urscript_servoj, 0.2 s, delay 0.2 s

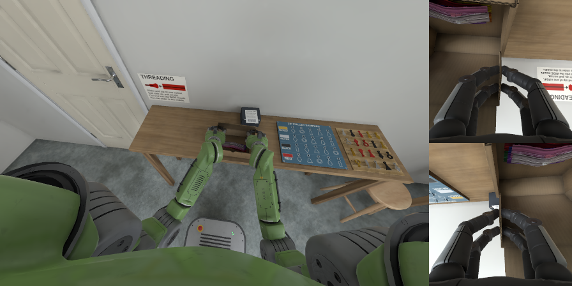R joints -14 -18 23 113 143 74 88, 568 -137 151, 84 -4 -54, 6 100 2, 0, tips 18 -7 146, 18 7 146, -18 7 146, -18 -6 146. L joints -27 -12 20 109 133 78 96, 571 57 148, 84 1 -54, -2 100 -2, 0, tips 18 6 147, 18 -7 146, -18 -8 146, -18 5 146. Torso joints 713. Base. Camera 102 9 747, 54 7 -84, 13 -99 0
servoj([-0.2524, -0.3157, 0.4018, 1.9744, 2.4963, 1.2929, 1.5300]) # right
rq_move(255) # right
set_thumb([0.018, -0.007, 0.146]) # right
set_index([0.018, 0.007, 0.146]) # right
set_middle([-0.018, 0.007, 0.146]) # right
set_ring([-0.018, -0.006, 0.146]) # right
servoj([-0.4717, -0.2078, 0.3569, 1.9055, 2.3162, 1.3558, 1.6746]) # left
rq_move(255) # left
set_thumb([0.018, 0.006, 0.147]) # left
set_index([0.018, -0.007, 0.146]) # left
set_middle([-0.018, -0.008, 0.146]) # left
set_ring([-0.018, 0.005, 0.146]) # left
set_torso([0.713])
set_base([0.000, 0.000, 0.0000])

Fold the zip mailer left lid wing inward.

servoj([-0.3249, -0.4425, 0.1621, 2.0188, 2.2845, 0.6697, 2.1330]) # right
set_thumb([0.018, 0.007, 0.140]) # right
set_index([0.018, -0.013, 0.136]) # right
set_middle([-0.018, -0.011, 0.137]) # right
set_ring([-0.018, 0.011, 0.136]) # right
servoj([-0.5751, -0.3305, 0.1465, 1.9428, 2.0254, 0.8572, 2.2952]) # left
set_thumb([0.018, -0.008, 0.140]) # left
set_index([0.018, 0.013, 0.136]) # left
set_middle([-0.018, 0.011, 0.136]) # left
set_ring([-0.018, -0.012, 0.137]) # left
set_base([0.000, 0.000, -0.0003])
